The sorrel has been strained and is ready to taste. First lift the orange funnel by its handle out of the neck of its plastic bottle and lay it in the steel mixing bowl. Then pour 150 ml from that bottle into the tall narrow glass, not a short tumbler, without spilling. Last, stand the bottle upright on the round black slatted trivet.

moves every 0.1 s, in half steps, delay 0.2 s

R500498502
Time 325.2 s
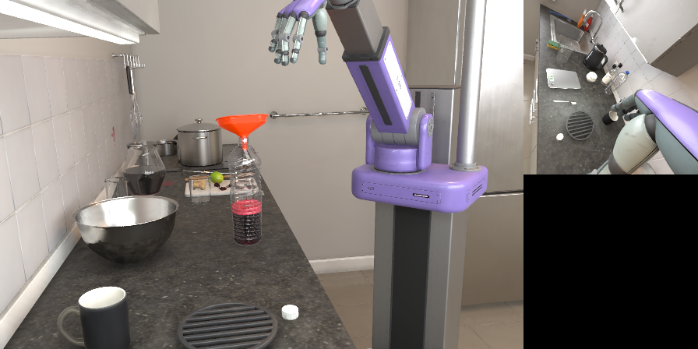C513 R518496487500600500438500421093t515490622i521603619m504605623r487605619l472601598e543462527

hold
Ri501500500r500493502l500498501
Ri502500500m501500500r500464501l501481507
Rm502500500r501442485l504457503
Rm502500500r503440464l509440482
Ri501500500r504463462l509453467
Rr503485473l507476471
Rl502495487
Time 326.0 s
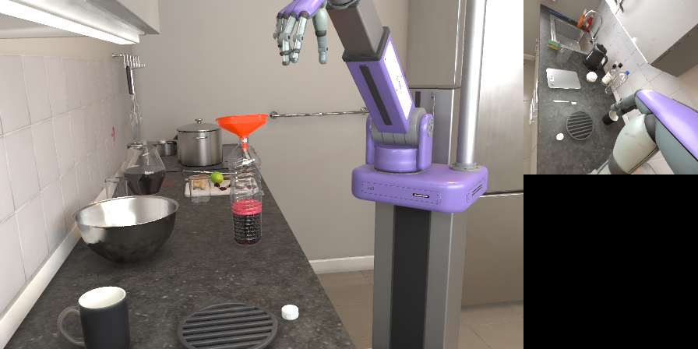C513 R518496487500600500438500421093t515490622i523603619m506605623r489547606l475557602e543462527

Rr500499494l502498494
R490500515500502498500t500504500i500497501m500496500l501499497
R474502533498506498500t500507500i500494502m500493500
R453506557496512496500t500510500i500491503m500490500
R437508577497516494500t500511500i500492502m500489500
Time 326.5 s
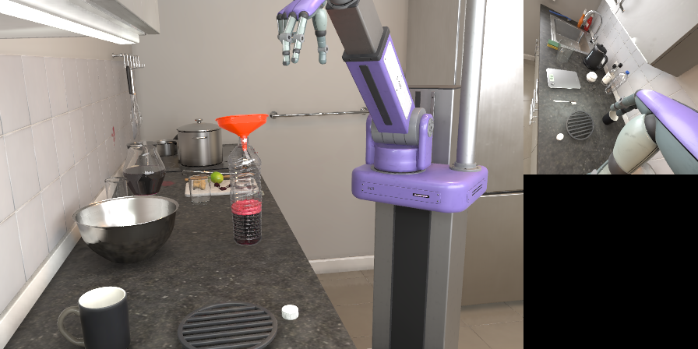C513 R518496488500600500438500421093t515491622i524603619m506604623r491532579l481533571e543462527

R427510592497520492500t500511500i500491502m500489500
R422510598497520492500t500511500i500491501m500489500
R422512602497522492500t500509500i500491501m500495500
R424512604499522492500m500495500
R429514609499522492500t500499500i500496500
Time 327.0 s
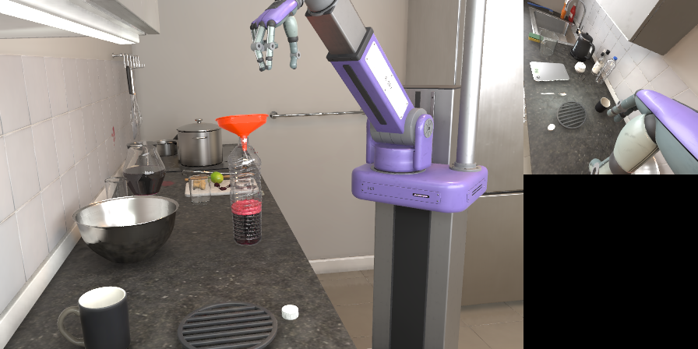C513 R504498505506600497429502430066t515507622i524589623m506588623r491532578l481532571e531464542

R433516609499520492500t500499500
R439518612499522494500t500501500
R445520615499522494500m500497500
R454522618497522492500t500509499i500496500m500494499r500499496l501499497
R462526621497520492500t500501500i500499500m500499500r500500499l501500500
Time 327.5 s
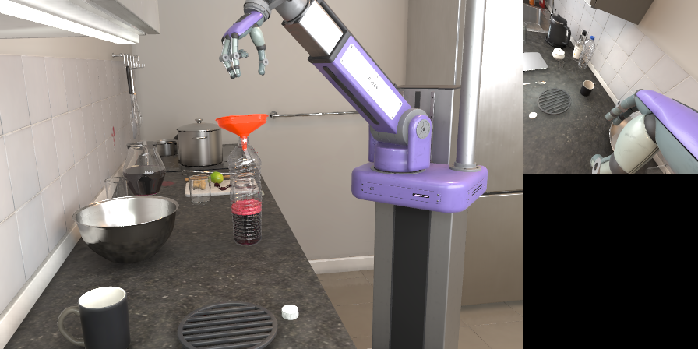C513 R487502530512599493418506443056t515511622i524582623m506583623r491532578l481532571e518467562

R472528622499520492500i500501500m500502500
R480530623499520492500
R486532623499520492500r500500501
R490532622499518494500
R493536616501518494500
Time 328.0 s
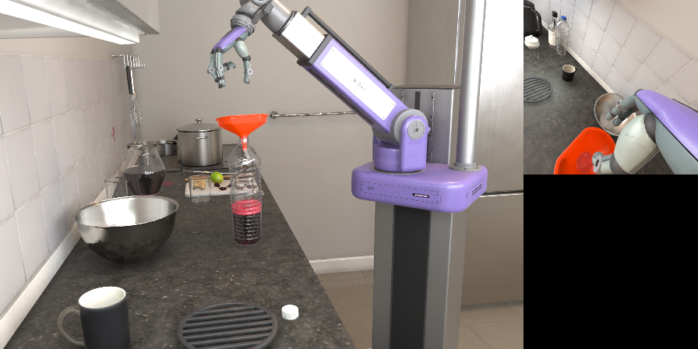C513 R478508558518598487410511458053t515514622i524581623m506581623r491532578l482532570e512473584

R494542606501516494500
R495546578501514494500
R499546542
R501534512
hold
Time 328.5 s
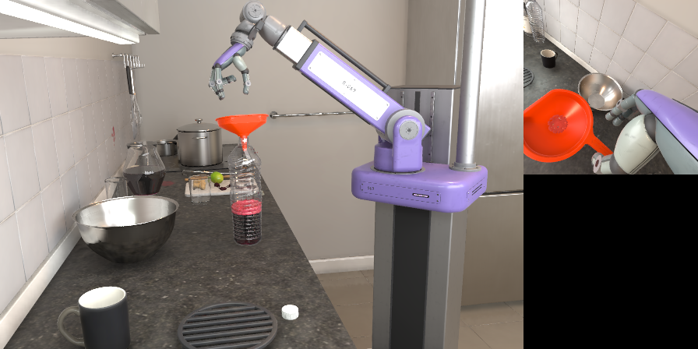C513 R476517584521596483406515470053t515513622i524582623m506582623r491532579l482532571e511481604

R500504498
hold
hold
R498522498t500503500i500499500m500498500
R496544498t500505500i500496500m500495500
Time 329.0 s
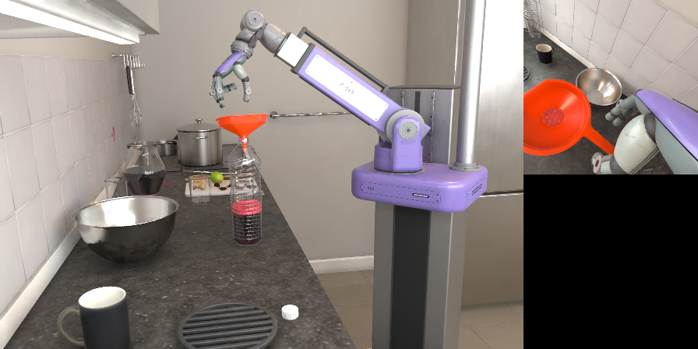C513 R476522585521596483405516471053t515513622i524582623m506582623r491532579l482532571e511485605

R494560495
R495560493i500496500m500495500
R499550492500502502500i500495500m500495500
R501538494i500495500m500495500
R502520496t500501500i500494500m500495500
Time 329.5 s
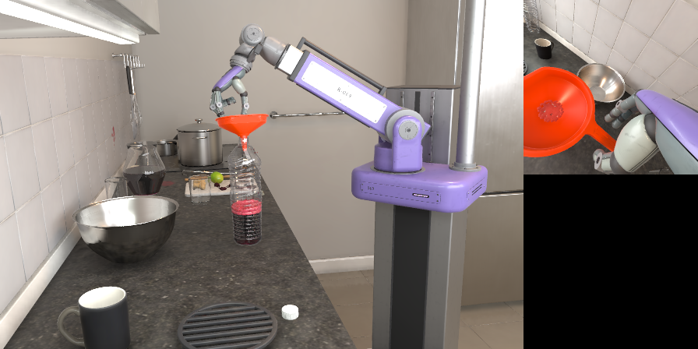C513 R475533584521596483406516471043t515518622i524577623m506576623r491532579l482532571e511493605

R500510498t500503500i500494500m500495500
Rt500505500i500494500m500495500
Rt500505500i500494500m500495500
Rt500505500i500494500m500495500
Rt500505499i500494499m500495500
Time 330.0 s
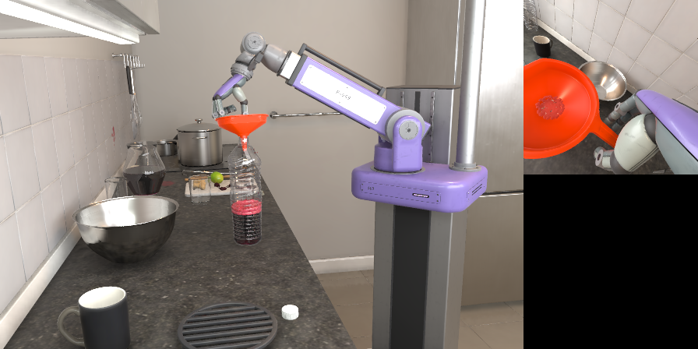C513 R475537584520596483405515472031t515522622i524568623m506568623r491532579l482532571e512498604

Rt500506500i500494499m500495500
Rm500495500
Rt499505500i500500501m500495500
Rt500499500i500503501m500495500
Rt500504499i499501500m500499499
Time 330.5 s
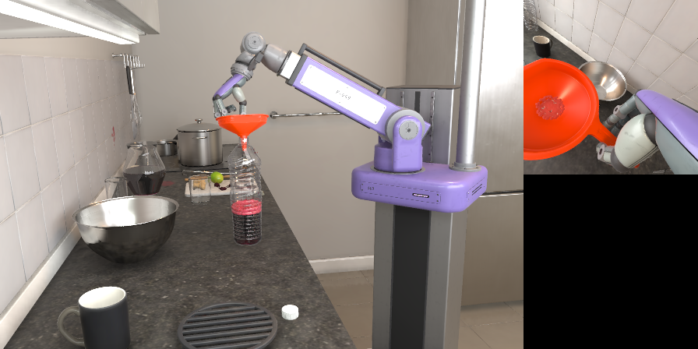C513 R475537584520596483405515472018t515528623i524561623m506560623r491532579l482532571e512498604

Rt501511497i499497499m500497498r500499497l501500498
Rt501517495i499493499m500494497r500499496l502499496
Rt501517494i499493498m500491496r500499496
Ri499492498m499490496r500499496l502499496
R502492500t501515495r500499496l502499496
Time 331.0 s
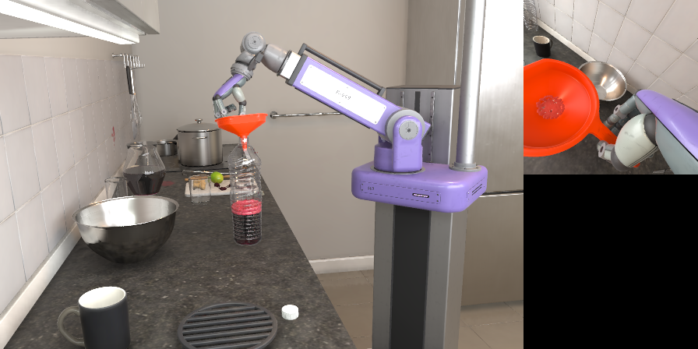C513 R475537584520596483405515472015t516531622i523562623m506560623r491531576l482531568e512498604

R500476500r500499496l501499496
R500458502r500499496l501499496
R500446504m500491496r500499496l501500497
R500442504r500499496l501500497
R500442502r500499496
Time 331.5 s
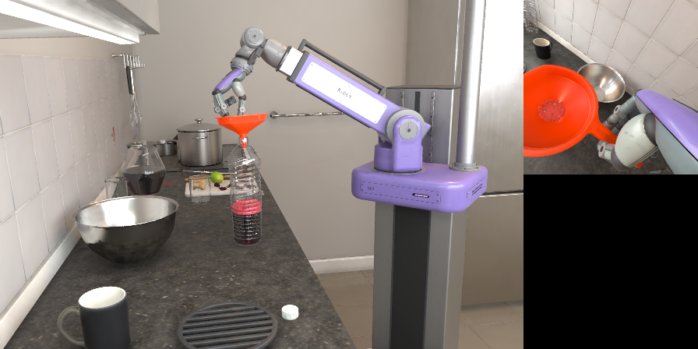C513 R475532584520596483405515472014t516531622i523561623m505559623r492529571l484530561e512494604

R500448500
R500460500r500500496l500501499
R500472500
Rt502509497i499492498m500498499r500500497l500501499
Rt501505499i499494499m500501501r500500497
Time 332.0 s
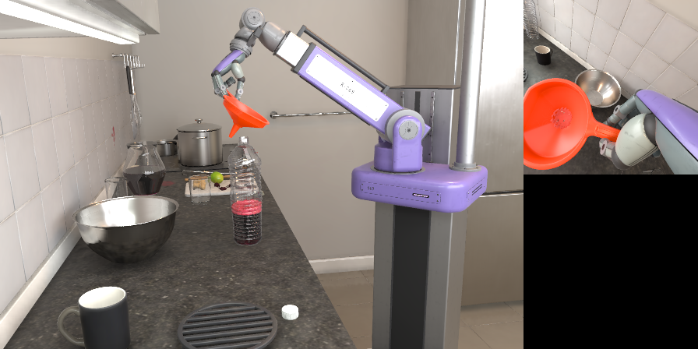C513 R475520584520596483405515472005t515536620i523560622m505552620r492528567l483530558e511484604

hold
Rt501502500i500497500m501503502
R498498498500498500500r500501499l501500502
R479494490500496502500t502505498m500501500
R456490481502492504500t502504498
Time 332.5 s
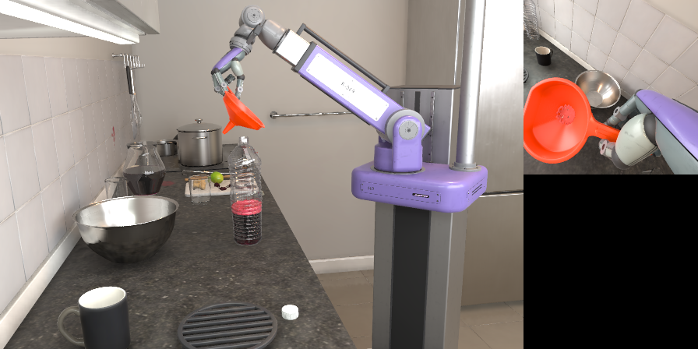C513 R475519584520596483405515472007t514534622i523559622m506553621r492528565l483531556e511482604

R427488470505486507500t502508498i499495499m500497500l500500502
R406486461507482509500t502509498m500497500l500500501
R395490454507480511500t502511497i499494498m500497499
R387494451507478513500t503512496i499493498m500497499r500500498l501500500
R387502451507478513500t503513495m500497499
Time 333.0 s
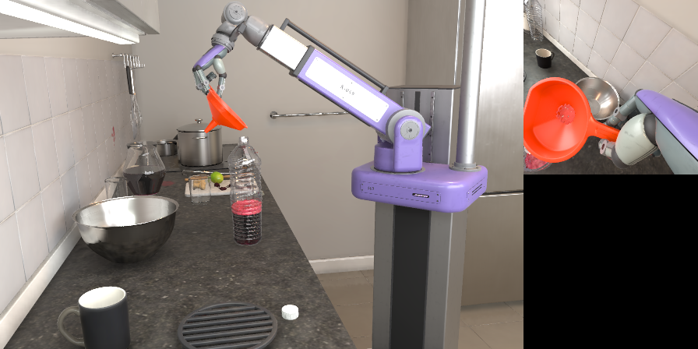C513 R460517578518598488408512463005t515535622i524558622m506551621r492529565l483531557e499479600

R387510453507478513500t503514495i498492498m500497499
R389518453507480513500
R389524453507480513500
R393532454507480513500t504515494
R392538456507480513500
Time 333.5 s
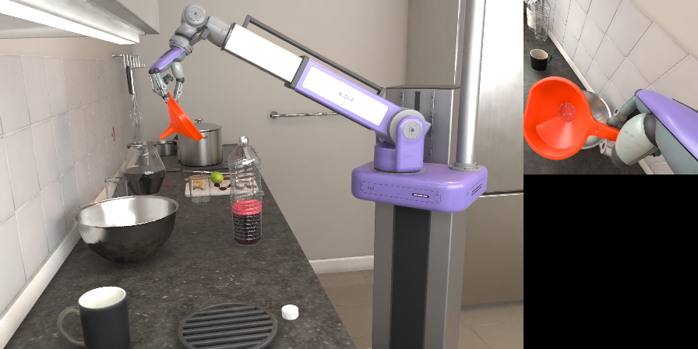C513 R433519566511599497415507448003t514535622i523557622m506549620r492529565l483531557e474479590

R400546457507480513500
R406556459505480513500t501510496i499494498m499495498r499500498
R415568464505484511500t501510497
R427578470503486510500
R442588477503490508500
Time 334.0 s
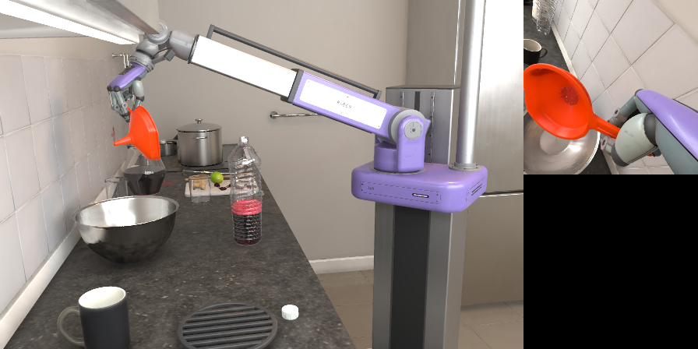C513 R408530556502600504425504434000t517540620i522554621m506548620r492529564l483531557e451486580

R458594483501492506500
R475598489502494504500
R487600494t500510496m500495498
R496600498
R500594500
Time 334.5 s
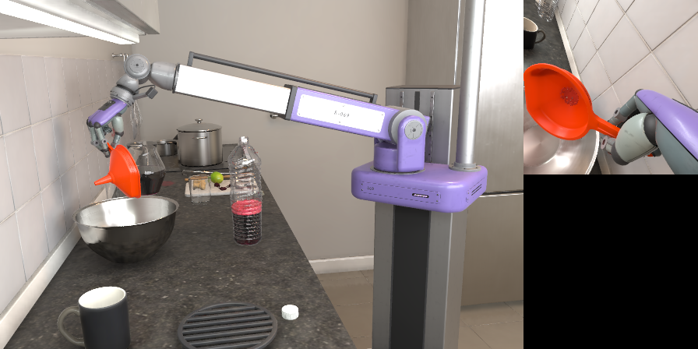C513 R396552551497600506430502429000t516540621i522554621m505547620r492529564l483531557e439505575

R504560500
R504524500
hold
Rt499506498i500496499m500497498
Rt498506498
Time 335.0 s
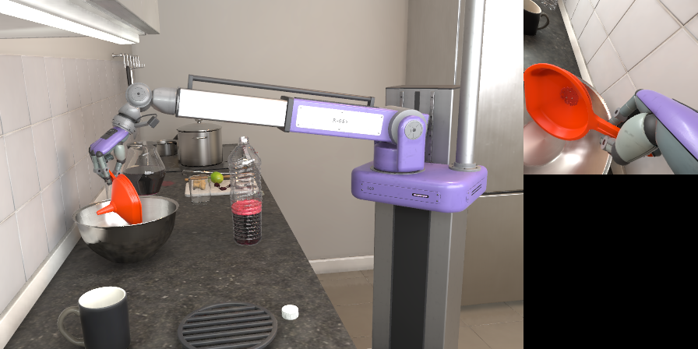C513 R396568551497600506430502429000t516540621i522554621m506547621r492529564l483531557e439521575

hold
Rt499508497m500499500
R504496502
hold
Rt499509497
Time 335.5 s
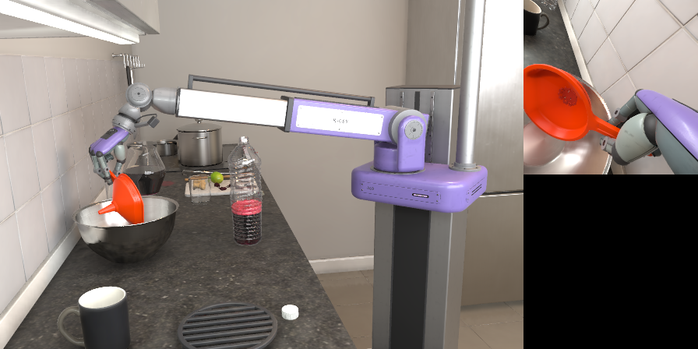C513 R396568551497600506430502429000t516540621i523553621m506547621r492529564l483531557e439521575

R502496500
hold
hold
R500516498m500498499
R498536498
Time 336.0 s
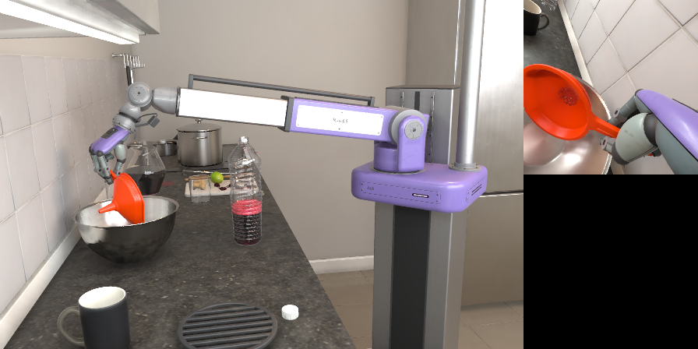C513 R396567551497600506430502429000t516540621i523553621m506548621r492529564l483531557e439520575

R497560494
R497570494
R499570494
R498558498
R500542500
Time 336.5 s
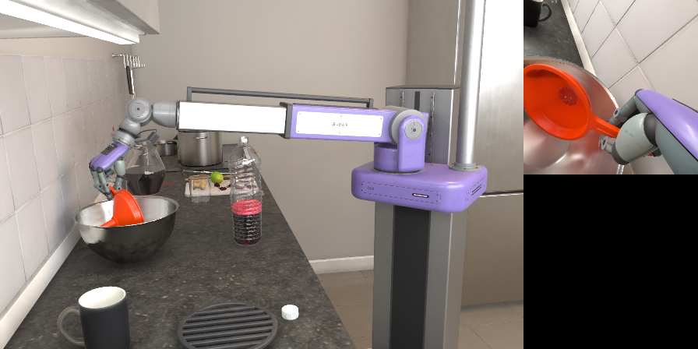C513 R395580550497600506430502429000t516540621i523553621m506548621r492529564l483531557e438529574

R502530500
R502516500
Ri500497499
hold
hold
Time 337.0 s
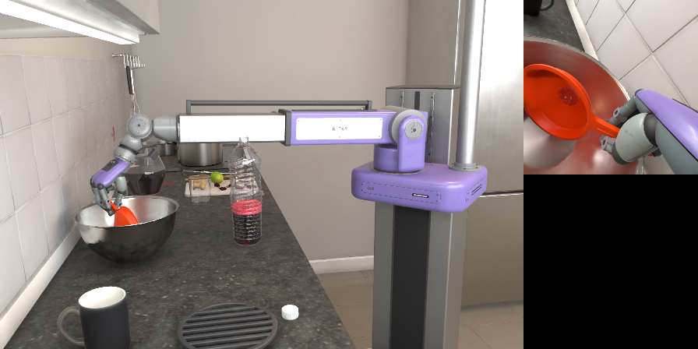C513 R395588549497600506430502429000t516540621i523553621m506548621r492529564l483531557e438538574

Rt499507497i499498499r500500499
Rt500502499i500499500m500499500l500500501
Rt500499500i500501500m500501500r499500500l499500500
Rr499500500l501500500
Ri500501500m500502500r500500499l501500500
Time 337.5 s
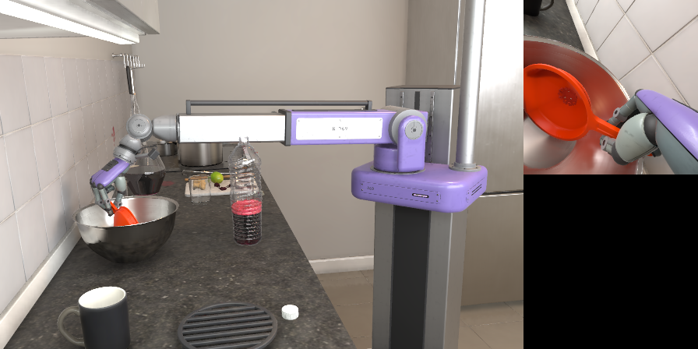C513 R395588549497600506430502429000t516539622i524554621m507548621r492529564l483531557e438538574

Rt500499500i500501500m500502500r501500500l501500500
Rt499497500i500503501m500504500
Rt499493500i500508502m500509501r500500503l500500502
Rt499490500i500511502m500514501l500500508
Rt500489500i500512501m500516501r499501509l500500506
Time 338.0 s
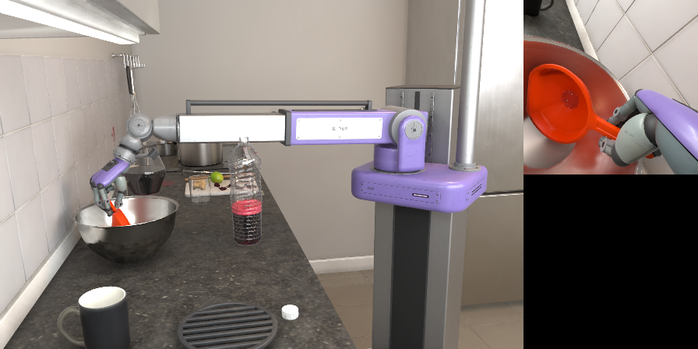C513 R395588549497600506430502429003t516536622i524557622m506551621r493529565l483531556e438538574

Rt500489500i500512500m500514500l500501509
Rt500489500i500512500m500513501r499501504
Rt500488500i500511499m500512500r500501503
Rt500488500i500509499m500511500r500501503
Rt500488500i500509499m500511500r500501503l500501502
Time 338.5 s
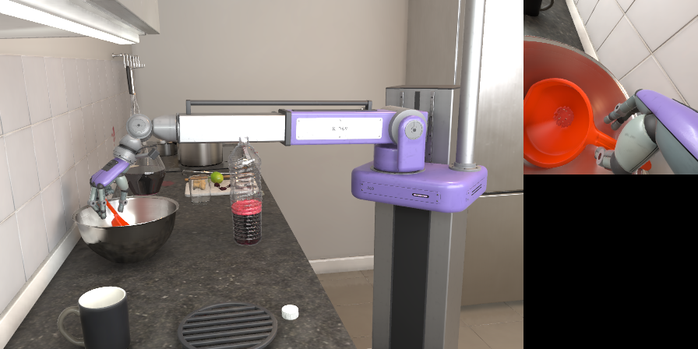C513 R395588549497600506430502429040t515520622i524576624m507574623r492530574l482531566e438538574

Rt500489500i500510499m500511500l500501502
Rt500489500i500511499m500511500l500501503
Rt500489500i500510498m500511500
Rt500489500i500510498m500511500
Rt500490500i500510497m500511500
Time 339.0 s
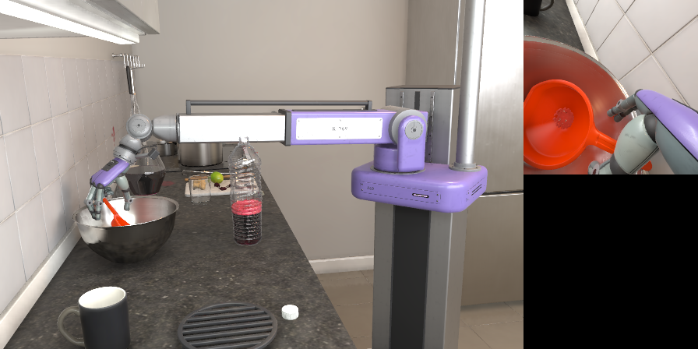C513 R395588549497600506430502429075t515502622i524592622m507592623r492531578l482532570e438538574

Rm500508500
hold
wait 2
R502496502
hold
hold
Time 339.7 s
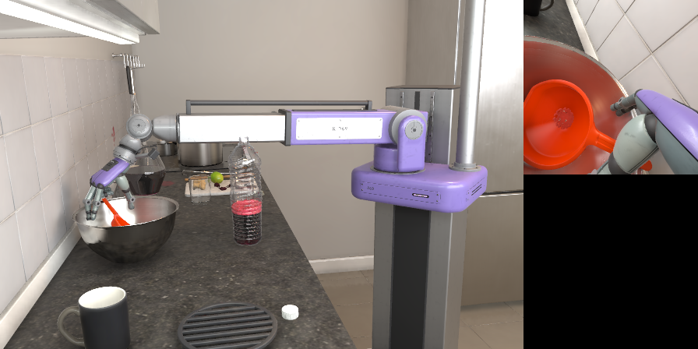C513 R395588549497600506430502429093t515490622i524603619m507605623r492531578l482532570e438538574

R502496500
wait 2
R502494500
R502474500
R504450500
R506422503
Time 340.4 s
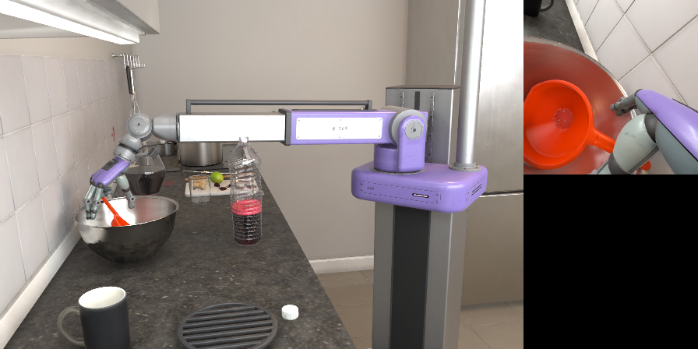C513 R395588550497600506430502429093t515490622i524603619m507605623r492531578l482532570e438538574

R513404506496500498500
R537402514489500489500
R562416523480500482500
R583440530475500475500
R595462535471500471500
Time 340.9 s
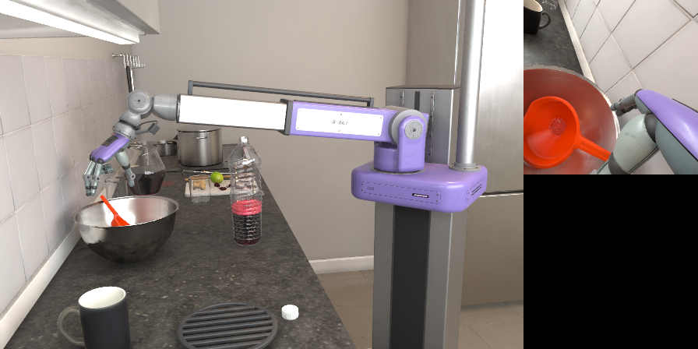C513 R398570550499600503430502429093t515490622i524603619m507605623r492531578l482532570e440523576

R596476537469500468500
R595484535468500466500
R587488532468500466500
R579494531468498466500
R573502528467498468500
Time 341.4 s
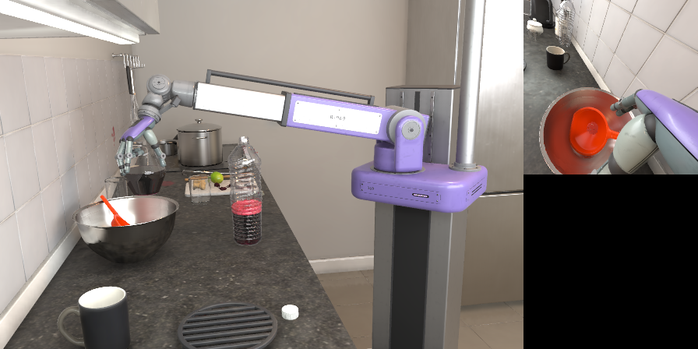C513 R419560558521596481430501429093t515490622i524603619m507605623r492531578l482532570e450518592

R570508526467500468500
R568510526468500466500
R564514525468500466500
R560518523469498468500
R558522521469500468500
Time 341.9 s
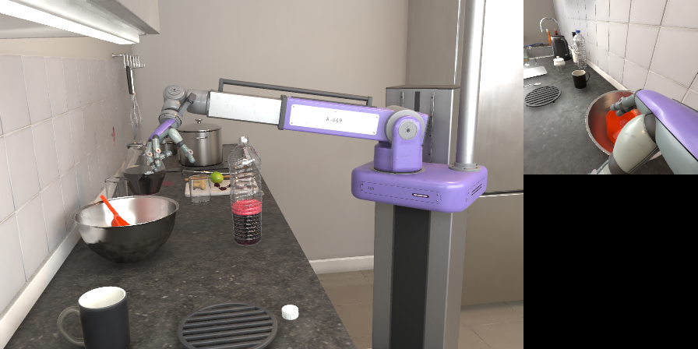C513 R437560563544579458430501429093t515490622i524603619m507605623r492531578l482532570e458526606

R556522520469500468500
R554524520467500468500
R552524520467498468500
R554524520469498468500
R554522518469498468500
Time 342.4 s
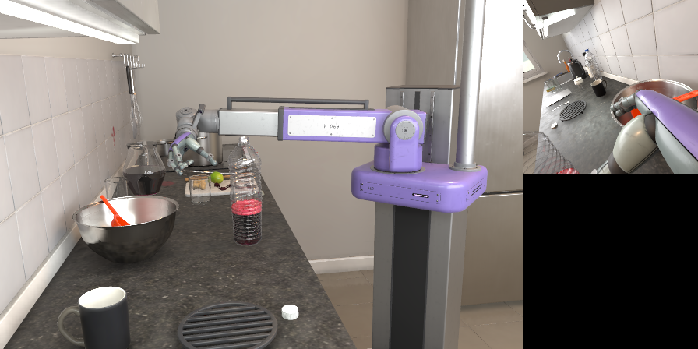C513 R451564568561553441430500428093t515490622i524603619m507605623r492531578l482532570e464542617

R557524516469500470500
R557530509473500473500
R557534496478500477500
R548532485488500485500
R534526482493500493500
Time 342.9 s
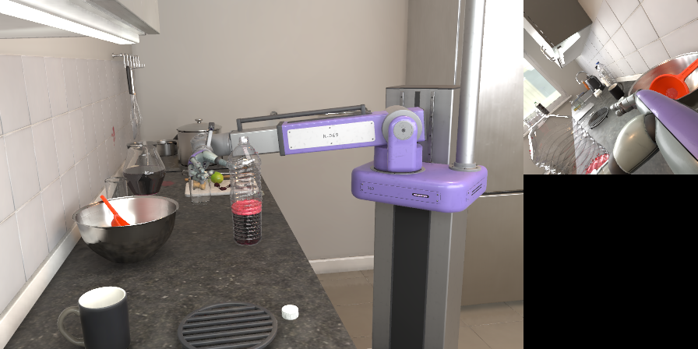C513 R465569572570519432430500428093t515490622i524603619m507605623r492531578l482532570e473560623

R518516486
R507506493
hold
hold
hold
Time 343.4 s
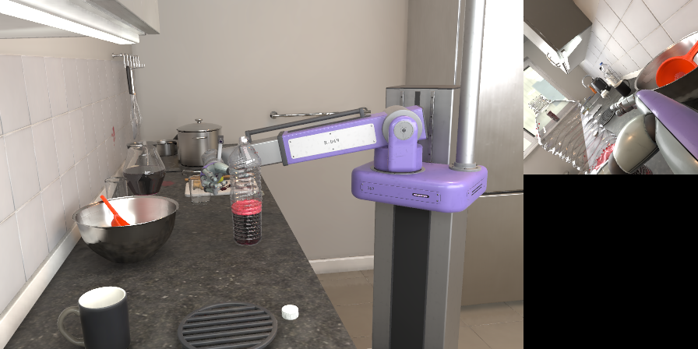C513 R472574569571510431430500428093t515490622i524603619m507605623r492531578l482532570e480568621

hold
R500500500
hold
R500500498
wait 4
Rr500500501
Ri499500500m499500500r499503513l499501505
Ri498500500m498500500r497520534l496512523
